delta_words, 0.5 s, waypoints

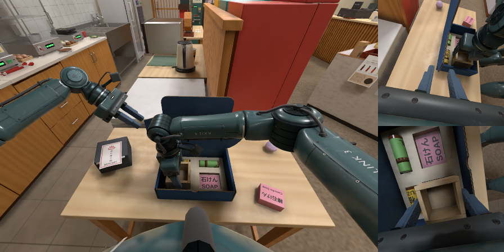R -33 463 278, 19 98 -2, -4 -1 -100, 82. L -176 325 393, 72 70 -3, -4 0 -100, 30. Base. Camera 535, 0 66 75, 100 0 0

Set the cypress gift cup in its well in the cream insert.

R left 1 down 11 near 1 tipaway 0 close 3
